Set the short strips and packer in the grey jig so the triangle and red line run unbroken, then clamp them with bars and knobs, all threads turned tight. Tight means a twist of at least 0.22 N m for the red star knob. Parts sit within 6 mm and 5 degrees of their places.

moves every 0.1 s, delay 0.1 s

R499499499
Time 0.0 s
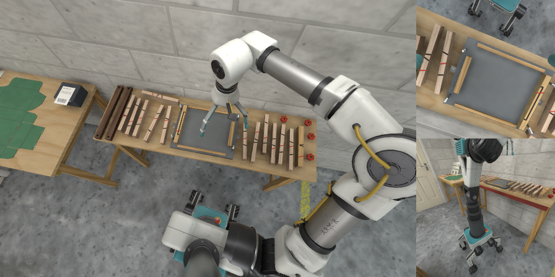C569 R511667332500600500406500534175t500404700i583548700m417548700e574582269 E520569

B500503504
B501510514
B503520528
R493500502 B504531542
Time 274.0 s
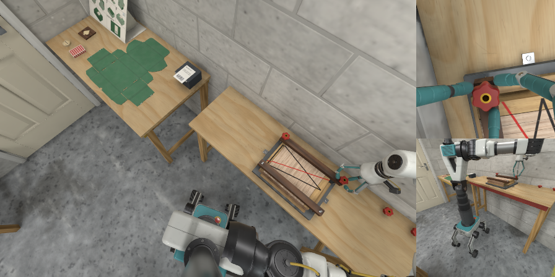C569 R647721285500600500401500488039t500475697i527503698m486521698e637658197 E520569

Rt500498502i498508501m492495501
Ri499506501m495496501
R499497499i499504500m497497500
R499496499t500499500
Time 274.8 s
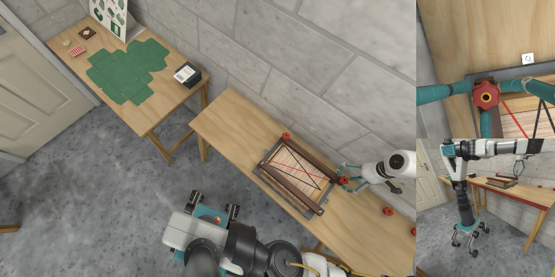C569 R647719285500600500401500488043t500472699i525514699m476514699e637657197 E520569

R525481483501503498500
R539489473502504498500
R549495467502504498500
R553498465503504498500
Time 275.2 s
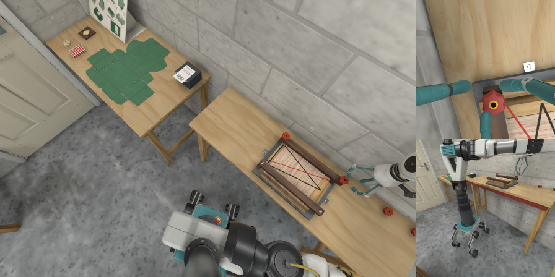C569 R658713278501600502400502492043t500472699i525514699m476514699e636655190 E520569

R553499466503505497500
R553498466503505497500
R552498465502505497500
R553499466502505497500e497501491
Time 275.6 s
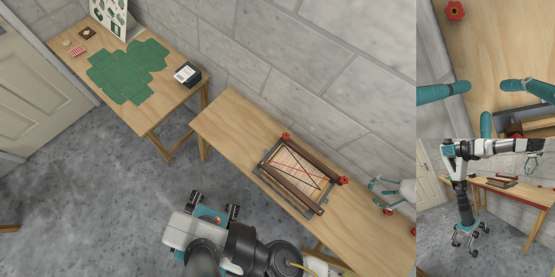C569 R674713268504600505400504497043t500472699i525514699m476514699e634654185 E520569

R552500466503505497500e498502494
R550504468503505497500
R541516474
R530529481501502498500
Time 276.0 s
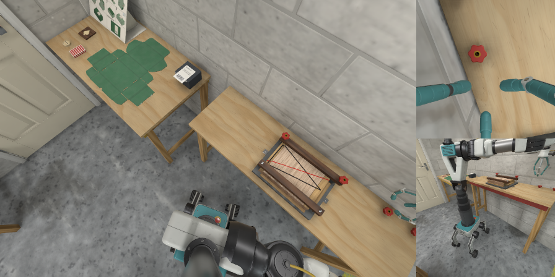C569 R693714257506599508400506503043t500472699i525514699m476514699e632654182 E520569

R517538491
R507540497
R502537500
R499531501
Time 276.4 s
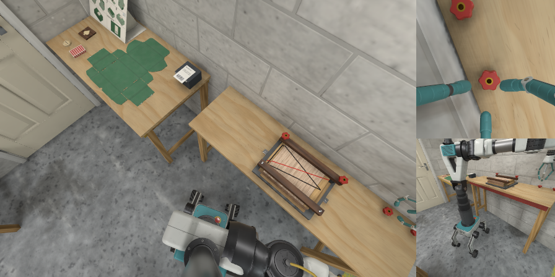C569 R702726253508599509400507505043t500472699i525514699m476514699e632654183 E520569

R499519500
hold
hold
R498498500
